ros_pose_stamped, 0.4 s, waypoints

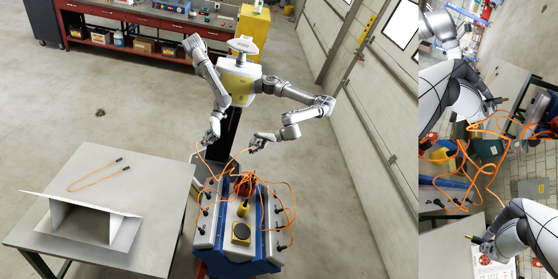R 659 -127 300, 29 -56 -77, 88 48 -1, 0, tips 17 39 133, 19 59 135, 7 48 68, -11 47 60. L 640 141 294, 41 -38 -83, 36 90 -23, 0, tips 17 -42 133, 18 -62 135, 7 -49 67, -11 -46 60. Base. Camera 1639 -96 1200, -75 0 -66, -13 98 14
right_pose: {position: {x: 0.6594, y: -0.1274, z: 0.2997}, orientation: {x: 0.479, y: 0.811, z: -0.178, w: 0.286}}
right_gripper: {position: 0.0000}
right_thumb: {thumb_x: 0.0167, thumb_y: 0.0389, thumb_z: 0.1334}
right_index: {index_x: 0.0187, index_y: 0.0590, index_z: 0.1351}
right_middle: {middle_x: 0.0071, middle_y: 0.0485, middle_z: 0.0678}
right_ring: {ring_x: -0.0109, ring_y: 0.0471, ring_z: 0.0600}
left_pose: {position: {x: 0.6401, y: 0.1409, z: 0.2940}, orientation: {x: 0.149, y: 0.945, z: -0.162, w: 0.241}}
left_gripper: {position: 0.0000}
left_thumb: {thumb_x: 0.0172, thumb_y: -0.0417, thumb_z: 0.1333}
left_index: {index_x: 0.0179, index_y: -0.0620, index_z: 0.1346}
left_middle: {middle_x: 0.0071, middle_y: -0.0488, middle_z: 0.0675}
left_ring: {ring_x: -0.0111, ring_y: -0.0463, ring_z: 0.0601}
base: {forward: 0.0000, left: 0.0000, turn_left: 0.000}

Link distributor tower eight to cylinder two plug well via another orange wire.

right_pose: {position: {x: 0.6727, y: -0.1091, z: 0.1822}, orientation: {x: 0.508, y: 0.708, z: -0.125, w: 0.475}}
right_thumb: {thumb_x: 0.0177, thumb_y: 0.0719, thumb_z: 0.1174}
right_index: {index_x: 0.0236, index_y: 0.0260, index_z: 0.1161}
right_middle: {middle_x: 0.0071, middle_y: 0.0483, middle_z: 0.0680}
right_ring: {ring_x: -0.0109, ring_y: 0.0464, ring_z: 0.0604}
left_pose: {position: {x: 0.6466, y: 0.1350, z: 0.1652}, orientation: {x: 0.179, y: 0.878, z: -0.127, w: 0.426}}
left_thumb: {thumb_x: 0.0202, thumb_y: -0.0717, thumb_z: 0.1193}
left_index: {index_x: 0.0237, index_y: -0.0294, index_z: 0.1166}
left_middle: {middle_x: 0.0070, middle_y: -0.0486, middle_z: 0.0681}
left_ring: {ring_x: -0.0111, ring_y: -0.0461, ring_z: 0.0604}
base: {forward: 0.0000, left: 0.0001, turn_left: 0.000}
